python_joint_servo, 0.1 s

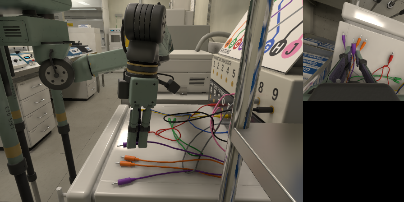R joints -24 99 73 114 -111 -98 65, 558 -247 87, -9 -4 -99, -36 93 0, 11. Torso joints 619. Base. Camera 638 -609 309, -12 94 -33, 99 13 0
arm.servo_j([-0.426, 1.728, 1.282, 1.994, -1.929, -1.718, 1.143])
arm.gripper.move(0.011)
torso.move(0.619)
base.move(0.000, 0.000, 0.000)

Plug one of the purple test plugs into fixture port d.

arm.servo_j([-0.507, 1.811, 1.219, 1.957, -2.021, -1.729, 0.961])
arm.gripper.move(0.000)
